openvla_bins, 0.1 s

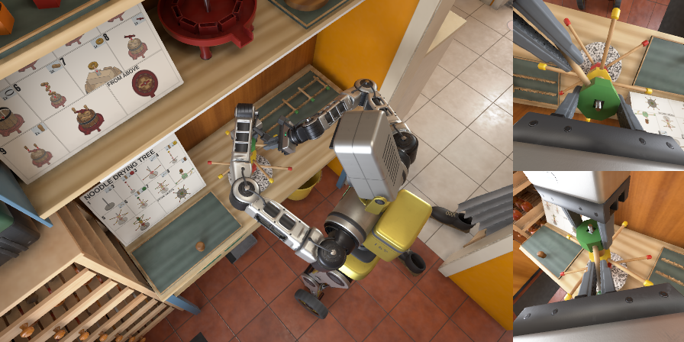R 41 -98 1381, -75 23 63, 9 -89 44, 9. L -34 -103 1387, 2 44 90, -77 58 -27, 60. Base. Camera 1471, -2 -44 -90

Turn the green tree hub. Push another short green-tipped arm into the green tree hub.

126 128 128 128 128 128 0 128 128 128 128 128 128 115 128 128 128
